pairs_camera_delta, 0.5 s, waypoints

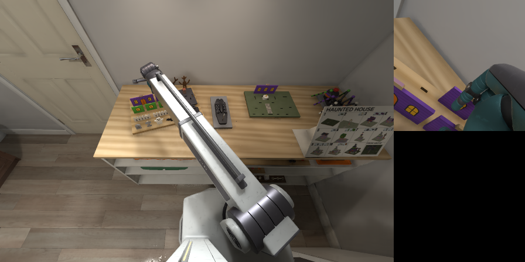R -276 -266 948, 0 55 83, -28 -80 53, 7, tips 22 27 122, 21 68 123, 6 29 74, -8 26 70, -17 29 63. Base. Head 0 57. Camera 799, 0 -54 -84

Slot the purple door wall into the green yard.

position x=-86 y=+15 z=+3 rotation rx=+0.8 ry=-1.0 rz=-0.6 thumb thumb_x=+0 thumb_y=+0 thumb_z=+0 index index_x=+0 index_y=+0 index_z=-1 middle middle_x=+0 middle_y=+0 middle_z=+0 ring ring_x=+0 ring_y=-1 ring_z=-2 little little_x=+1 little_y=+1 little_z=+1 | base forward=+0 left=+0 turn_left=+0.0 | head pan=+0.1 tilt=-0.5
